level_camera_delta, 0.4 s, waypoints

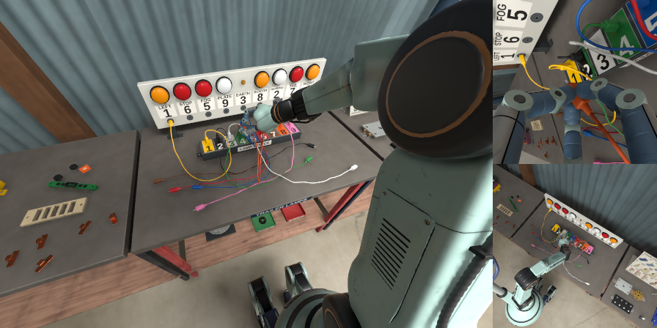R -8 401 522, -67 61 41, 32 75 -58, 5, tips 0 -8 143, 11 3 144, -12 4 144. Base. Head -18 50. Camera 567, 0 76 65, 100 0 0

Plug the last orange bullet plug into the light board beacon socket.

R580515630491544517509t500515491i470490478m530490479 B500500500 E500500
